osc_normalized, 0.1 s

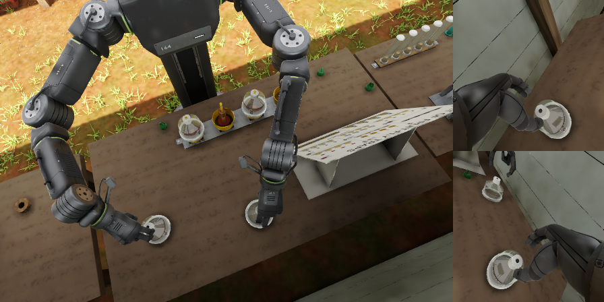R 631 -307 130, -5 8 -100, 84 54 0, 53, tips 13 6 104, 20 72 105, 6 72 105, -8 34 55, -18 33 50. L 707 31 133, -4 -7 -100, -91 42 0, 52, tips 13 -7 104, 20 -72 105, 5 -72 106, -8 -34 55, -18 -32 50. Base. Camera 796 -46 841, -38 6 -92, 35 93 -8

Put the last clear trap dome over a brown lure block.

[0.002, 0.003, -0.038, 0.000, 0.000, 0.000, -0.06, 0.000, 0.018, 0.000, 0.000, -0.016, 0.000, 0.000, -0.016, 0.000, 0.000, 0.000, 0.000, 0.000, 0.000, 0.000, 0.001, 0.002, -0.043, -0.006, -0.001, 0.007, -0.03, 0.000, -0.022, 0.000, 0.000, 0.016, 0.000, 0.000, 0.016, -0.003, 0.000, 0.000, 0.000, 0.000, 0.000, 0.000, 0.000, 0.000, 0.000]
